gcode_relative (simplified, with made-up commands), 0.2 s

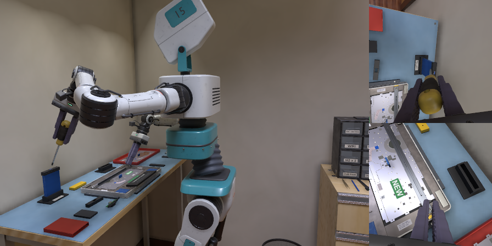R 440 -119 47, 29 41 -87, 81 -58 -1, 7. L 462 323 267, 50 -5 -87, 85 22 48, 33. Base. Camera -277 1112 449, 30 -94 -14, -95 -30 -2

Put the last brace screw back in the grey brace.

T1 G91 G1 X0.1 Y-0.1 Z-1.0 A0.0 B0.0 C0.0 S0.0
T2 G91 G1 X0.0 Y0.0 Z0.0 A0.0 B0.0 C0.0 S22.9
